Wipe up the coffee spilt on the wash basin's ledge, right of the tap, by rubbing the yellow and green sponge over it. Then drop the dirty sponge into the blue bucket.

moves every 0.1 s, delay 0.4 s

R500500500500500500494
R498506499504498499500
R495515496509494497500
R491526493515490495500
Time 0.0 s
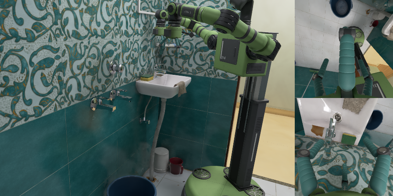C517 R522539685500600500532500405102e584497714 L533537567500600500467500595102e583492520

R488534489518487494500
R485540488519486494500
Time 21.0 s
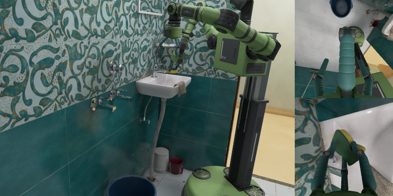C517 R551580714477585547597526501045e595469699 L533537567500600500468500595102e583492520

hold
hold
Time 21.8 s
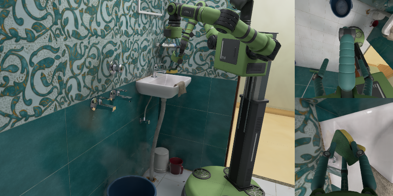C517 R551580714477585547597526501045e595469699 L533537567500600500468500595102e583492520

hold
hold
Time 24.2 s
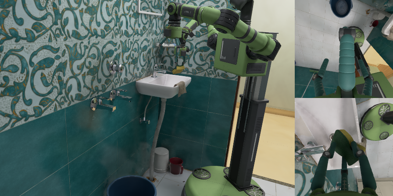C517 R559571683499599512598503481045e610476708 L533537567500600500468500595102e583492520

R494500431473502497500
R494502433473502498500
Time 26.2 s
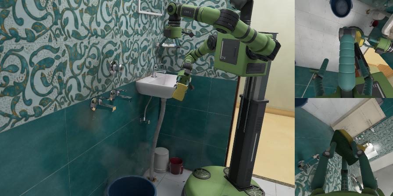C517 R552593596470547417593494463045e587555712 L533537567500600500467500595102e583492520

R455552476515521500500
R453551478516519497500
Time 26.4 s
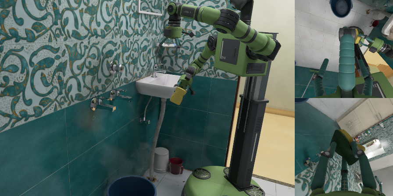C517 R549599592457546422587498450045e597571704 L533537567500600500468500595102e583492520

R451550480517517495500
R450550482518515493500
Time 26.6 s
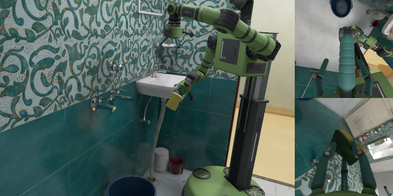C517 R544607588445548432579502438045e604584693 L533537567500600500468500595102e583492520

R448549483518514492500
R447548484518513491500
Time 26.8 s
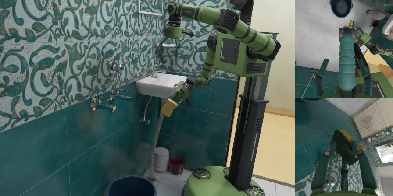C517 R536615584438553443571508430045e607591680 L533537567500600500467500595102e583492520

R447547484517512490500
R449545485515510490500
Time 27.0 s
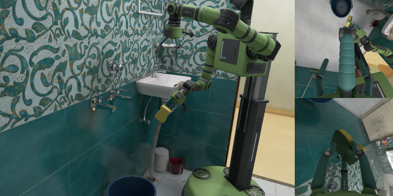C517 R529624581434560454564512424045e605596668 L533537567500600500467500595102e583492520

R452542486514508490500
R458537489512507491500
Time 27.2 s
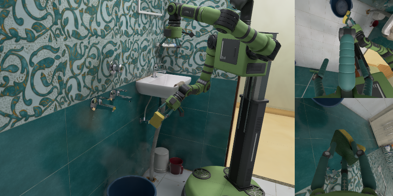C517 R520632578434567466558517421045e601597657 L533537567500600500467500595102e583492520

R464531490509506492500
R474522494507504494500
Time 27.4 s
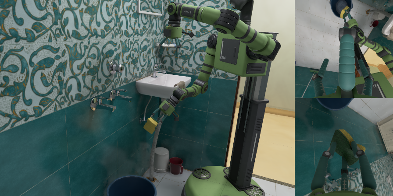C517 R512640575436573477554522419045e594596646 L533537567500600500467500595102e583492520

R484511497
hold
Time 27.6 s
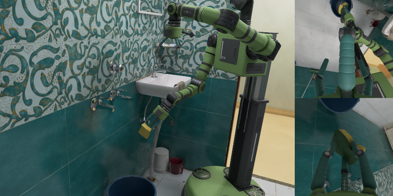C517 R504647573439578486551525418045e586593636 L533537567500600500467500595102e583492520

hold
hold
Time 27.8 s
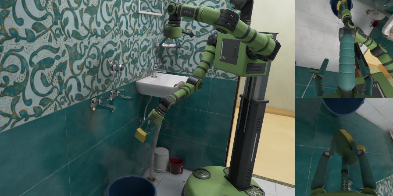C517 R499652571442581492550527418045e579587626 L533537567500600500468500595102e583492520

hold
R499500500
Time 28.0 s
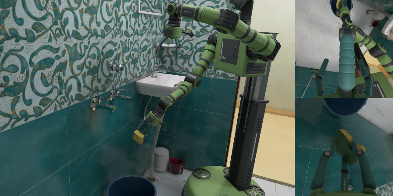C517 R496654571444583495549528418045e575582621 L533537567500600500468500595102e584492520

hold
R500501500 L500501500
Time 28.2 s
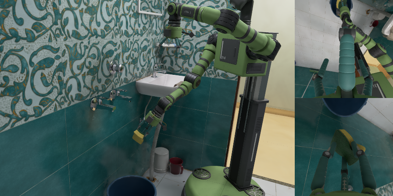C517 R496654571444583495549528418045e574581620 L533537567500600500468500595102e583492520

R500504500e499504501 L500504500e500504500
R500508500e499508501 L500508500e500508500
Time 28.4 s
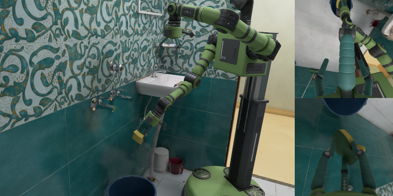C517 R496654571444583495549528418045e574581620 L533537567500600500468500595102e583492520

R499513500e499514501 L500513500e500514500
R499518500e500519501 L500518500e500518500
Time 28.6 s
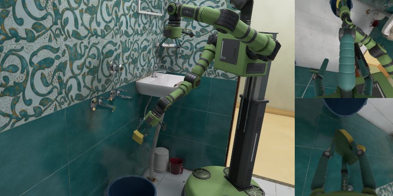C517 R496654571444583495549528418045e574581620 L533537567500600500467500595102e583492520

R500523500e500524500 L500523500e500523500
R500528500e500526499 L500528500e500527500
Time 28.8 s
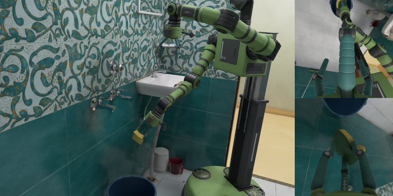C517 R496654571444583495549528418045e574581620 L533538567500600500468500595102e583493520

R500533500e499526498 L500532500e499530499
R500534500e498526497 L500534500e499531499
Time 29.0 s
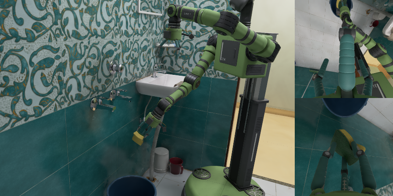C517 R496657571444583495549528418045e573583620 L533540567500600500468500595102e583495520

R500533500e499526498 L500533500e499531499
R500530500e500527499 L500530500e500529499
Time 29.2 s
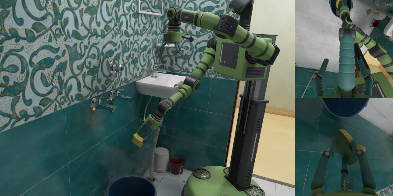C517 R496660571444583495549528418045e573586620 L533544567500600500468500595102e583498520

R500528500e500528500 L500528500e500528500
R500528500e500528500 L500527500e500528500
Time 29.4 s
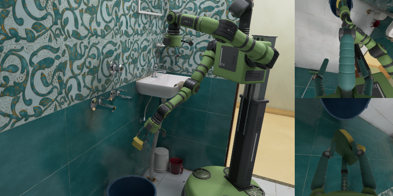C517 R496666571444583495549528418045e573591620 L533549567500600500468500595102e583503520

R500527500e500529501 L500527500e500527500
R500528500e500529500 L500527500e500528500
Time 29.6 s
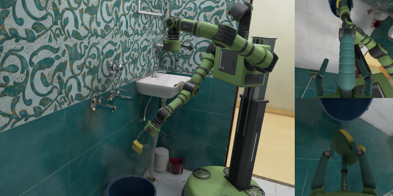C517 R496671571444583495549528418045e573595619 L533555567500600500468500595102e583508520

R500528500e500528500 L500529500e500528500
R500528500e500528500 L500528500e500528500
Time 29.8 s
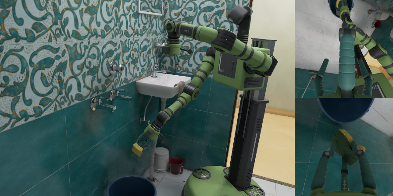C517 R496676571444583495549528418045e573599619 L533559567500600500468500595102e583513520

R500527500e500528501 L500527500e500527500
R500528499e500528500 L500528500e500528500
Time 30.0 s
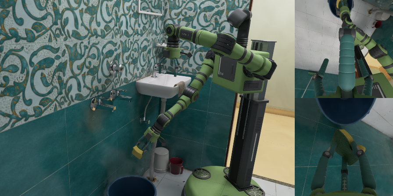C517 R496680571444583495549528418045e573604619 L533564567500600500467500595102e583517520

R500527500e501529501 L500527500e500528500
R500529500e500528500 L500529500e500529500
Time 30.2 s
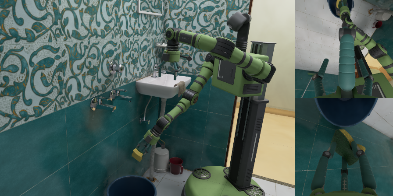C517 R496685571444583495549528418045e573609619 L533568567500600500468500595102e583522520

R500527500e501529500 L500528500e500528500
R500529500e500528500 L500529500e500528500
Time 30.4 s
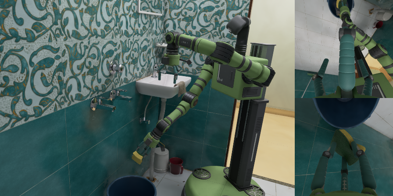C517 R496690571444583495549528418045e573613619 L533573567500600500467500595102e583526520

R500529500e500528500 L500529500e500528500
R500528500e500528500 L500527500e500528500
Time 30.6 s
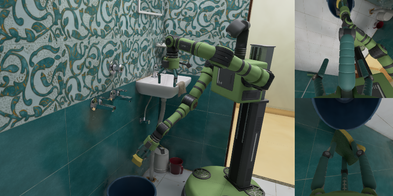C517 R496694571444583495549528418045e573618619 L533577567500600500467500595102e583531520

R500527500e500528500 L500527500e500528500
R500527500e500528500 L500527500e500528500
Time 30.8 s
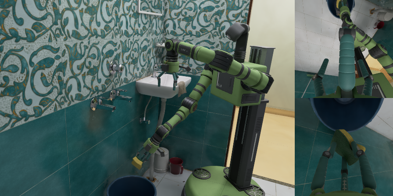C517 R496699571444583495549528418045e573622619 L533582567500600500467500595102e583535520

R500528500e500528500 L500528500e500528500
R500527500e500529501 L500527500e500528500
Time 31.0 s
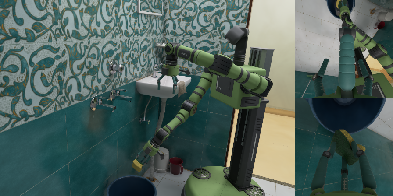C517 R496704571444583495549528418045e573627619 L533587567500600500468500595102e583540520

R500527500e500529501 L500527500e500528500
R500527500e500529501 L500527500e500527500
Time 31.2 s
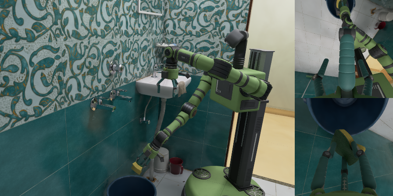C517 R496708571444583495549528418045e573631619 L533591567500600500468500595102e583544520

R500528500e500528500 L500528500e500528500
R500528500e500528500 L500528500e500528500
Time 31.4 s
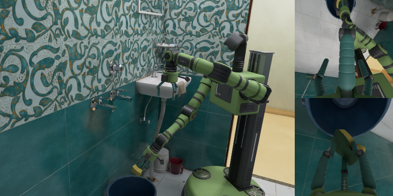C517 R496713571444583495549528418045e573636619 L533596567500600500467500595102e583549520

R500528500e500528500 L500528500e500528500
R500526500e501529501 L500526500e500527500
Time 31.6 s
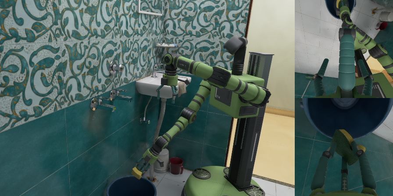C517 R496717571444583495549528418045e573641619 L533600567500600500467500595102e583554520

R500523500e502530503 L500523500e501525501
R500518500e502527504 L500518500e501521502
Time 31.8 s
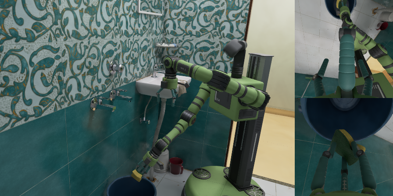C517 R496721571444583495549528418045e573645619 L533604567500600500467500595102e583558520

R500513500e501519503 L500513500e501515501
R500507500
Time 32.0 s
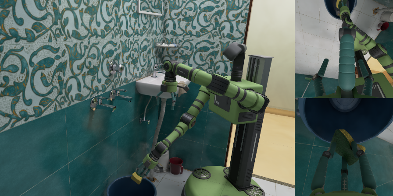C517 R496726571444583495549528418045e573650619 L533609567500600500468500595102e583563520

hold
hold
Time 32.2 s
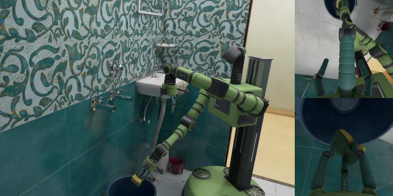C517 R496730571444583495549528418045e573654620 L533613567500600500467500595102e583567520

hold
R500501500500500500540
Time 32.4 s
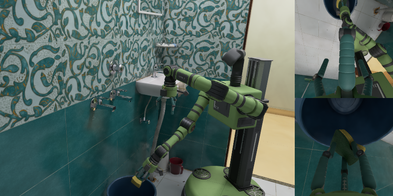C517 R496732571444583495549528418045e573659620 L533615567500600500467500595102e584570520

R500501500500500500540
R500500500500500500537
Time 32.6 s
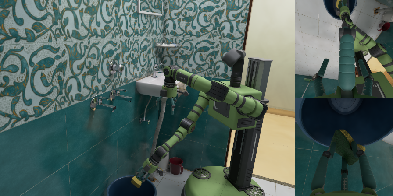C517 R496732571444583495549528418045e573659620 L533615567500600500467500595102e584571520

hold
hold
